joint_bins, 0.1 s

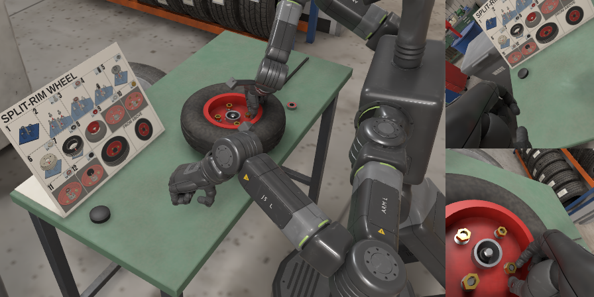R joints 121 5 -117 111 -89 92 -26, 401 -41 82, 0 1 -100, 58 -81 0, 7, tips 16 31 124, 15 63 125, 6 44 74, -10 40 66, -21 39 60. L joints 101 100 -79 126 82 -72 28, 372 421 169, 0 0 -100, -100 0 0, 9, tips 18 -30 106, 18 -65 108, 6 -43 74, -10 -40 66, -21 -39 59. Torso joints 248. Base. Camera 42 1039 940, 29 -69 -66, -92 -39 0

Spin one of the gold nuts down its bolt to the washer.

127 128 128 124 127 128 125 18 128 128 128 128 128 128 128 128 128 128 128 128 128 128 128 128 128 128 128 128 128 128 26 128 128 128 128 128 128 128 128 128 128 128 128 128 128 128 128 128 128 128
